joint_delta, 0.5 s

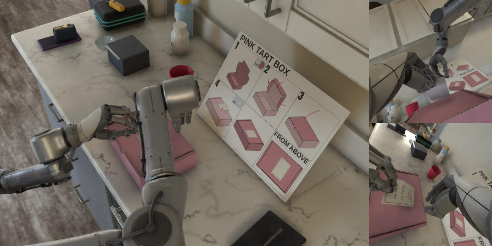R joints 84 51 -68 94 87 -59 14, 735 -89 146, 0 0 -100, 66 75 0, 12, tips 16 36 134, 25 65 136, 7 65 135, -11 65 131. L joints 22 8 -38 115 -39 -38 55, 634 -27 142, 83 -39 -41, -42 7 -91, 0, tips 17 -43 134, 25 -55 135, 6 -59 135, -11 -56 131. Torso joints 681. Base. Camera 237 -742 976, 44 55 -71, 78 -62 0

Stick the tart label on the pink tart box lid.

R494482487510467513530501t500500500i499500500m500500500r500500500 L487530480459420536609500t497494499i499504498m500502499r500500500
